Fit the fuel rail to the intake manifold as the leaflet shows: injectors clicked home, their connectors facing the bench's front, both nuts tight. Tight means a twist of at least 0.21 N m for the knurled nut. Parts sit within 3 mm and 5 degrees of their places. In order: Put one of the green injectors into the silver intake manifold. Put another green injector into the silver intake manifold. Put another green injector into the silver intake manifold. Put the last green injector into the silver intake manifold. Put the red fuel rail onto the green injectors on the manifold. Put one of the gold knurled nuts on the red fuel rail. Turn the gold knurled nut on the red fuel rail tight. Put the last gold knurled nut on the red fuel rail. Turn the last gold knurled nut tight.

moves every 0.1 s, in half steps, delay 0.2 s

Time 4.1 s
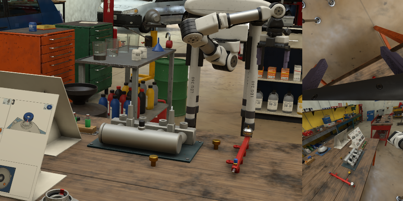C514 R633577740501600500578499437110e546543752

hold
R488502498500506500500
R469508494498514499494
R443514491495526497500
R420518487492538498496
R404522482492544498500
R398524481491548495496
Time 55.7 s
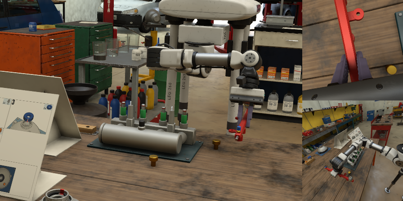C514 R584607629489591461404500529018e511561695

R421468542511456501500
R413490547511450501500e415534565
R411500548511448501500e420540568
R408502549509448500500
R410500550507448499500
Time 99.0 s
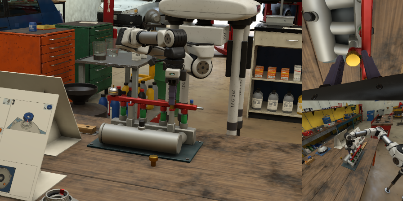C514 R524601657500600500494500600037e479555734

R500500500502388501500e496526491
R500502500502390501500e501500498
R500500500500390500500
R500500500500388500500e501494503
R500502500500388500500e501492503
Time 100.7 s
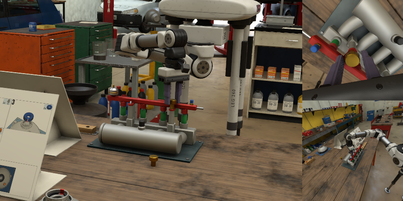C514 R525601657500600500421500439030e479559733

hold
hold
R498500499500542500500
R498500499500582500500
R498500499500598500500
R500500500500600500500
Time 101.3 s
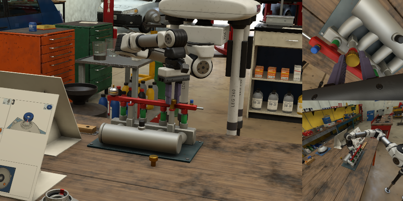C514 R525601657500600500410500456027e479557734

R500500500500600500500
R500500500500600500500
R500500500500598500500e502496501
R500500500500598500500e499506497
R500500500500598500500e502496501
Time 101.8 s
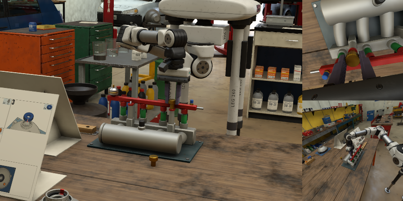C514 R524601657500600500411500546027e480550736

R501500498499600502500e501500498
R501500498499600502500
R501500498500594500500e500498500
R501500498500574500500e496514495
R501500498500552500500
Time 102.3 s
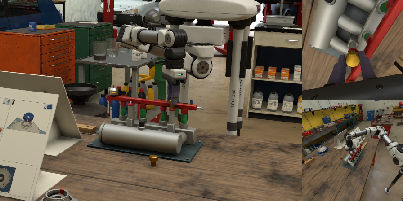C514 R524601657499600500482500598027e481550736

R501500498500542500500
R501500498500542500500
R501500498500542500500
R501500498500538500500
R501500498500524500500
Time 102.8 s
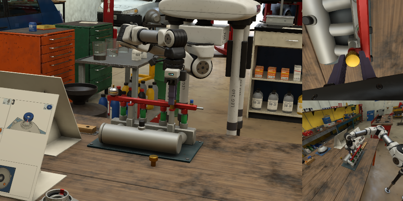C514 R524601657500600500529500596027e481549736

hold
R502500497500504500500
hold
R500500500500500500500
hold
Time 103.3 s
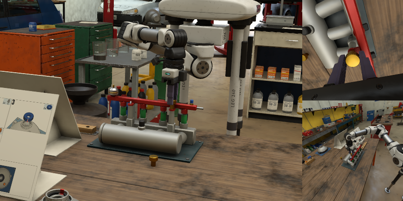C514 R524601657499600501541500591027e482547736

hold
hold
R500500500500500500515
hold
hold
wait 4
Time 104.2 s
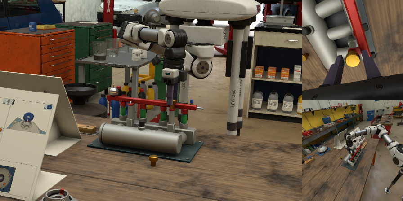C514 R524601657499600501541500591042e482547736

R501486498
R502470497498502499500
R498450483495492502500
R490440465491478504503
R481456436484460507500
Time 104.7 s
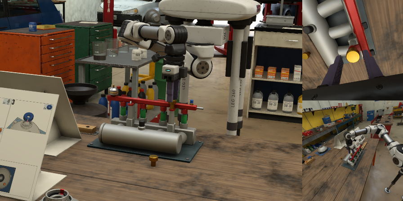C514 R524595656499600499540501592042e483545736

R472486411480444511504
R469504397478436515500
R466508393477434519506
R466506393477434524500
R467506392476434526500
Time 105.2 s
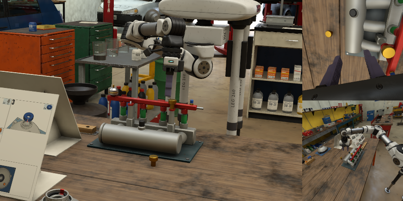C514 R517590633494598480490519598048e486548727

R468512394480434528500
R468520402487432532500
R475540422499430530500
R483564444514428524503
R492586473527430518500
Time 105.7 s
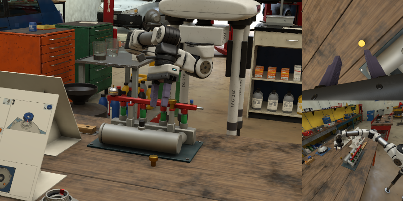C514 R510595607489592463430519569048e491556715

R498600495535432511500
R502602505539436504500
R502596508538440498500
R502576505529450498500
R502554505520464497500
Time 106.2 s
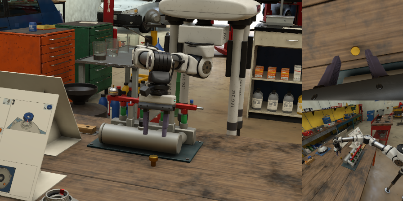C514 R509620605498599490402499518051e501569701

R501528503512480500500
hold
hold
hold
R498512503
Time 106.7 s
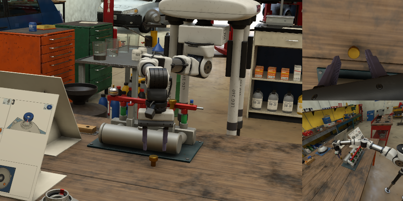C514 R509627606499600500400499500051e506573696

R497524505501500498500
R497530505
R498530503
R499528502
R500526500
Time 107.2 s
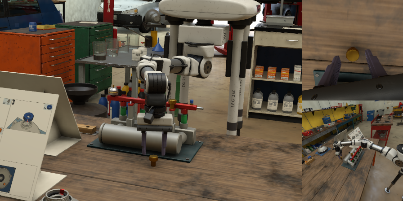C514 R509633607500600500400500500051e504575697

R500516500
hold
hold
R500498500500500500460
R500500500500500500460
R500500500500500500460
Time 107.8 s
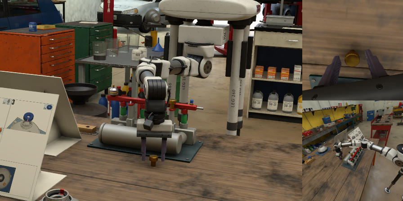C514 R509637607500600500400500500051e504577697

hold
R500500500500500500465
hold
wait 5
R500482500500498500500
R500462500500490500500
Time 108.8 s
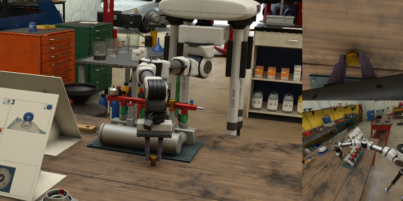C514 R509637607500600500400500500027e504577697

R500442500498466499500
R500430500500440500500
R499420502500426500500
R502416501500422500500
R502416501499420502500
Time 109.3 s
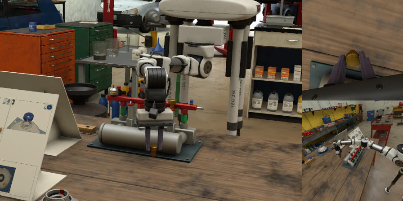C514 R509623607500600500405500469027e505570697

R501418503499418502500
R497422510500418500500
R494430519500418500500
R488442537499418502500
R481454554499418502500
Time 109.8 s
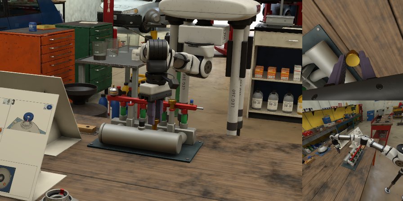C514 R508602608500600500452500412027e508560697

R473470572500420500500
R469486588500422500500
R465496598502424501500
R465500602503426499500
R465500602503426499500e440500594
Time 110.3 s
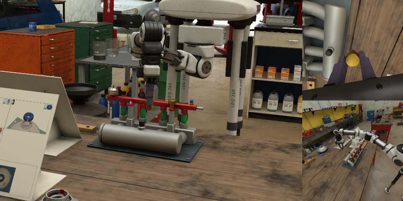C514 R502593626499600499524499403027e490557716

R465500602503426499500e449492598
R465500602502426501500e455496599
R466500600500426500500e461504597
R466502596501428498500e472494599
R469504588503436499500e479494589
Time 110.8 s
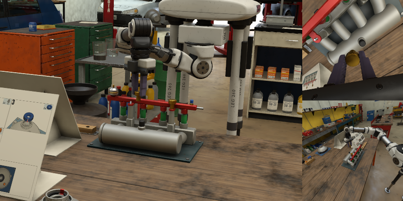C514 R492592653499600499581500441027e476556742

R478514563502456501500e484508560
R487524534501476498500e488518533
R495520513501490498500
hold
hold
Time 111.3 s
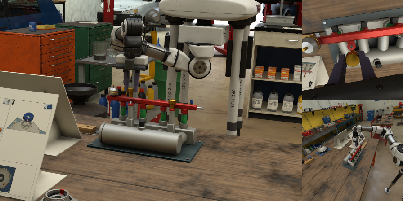C514 R486595669500600499598500479027e472558756

hold
R500504500502490501500
R500506500502480501500
R502508501502472501500
R502508501502472501500
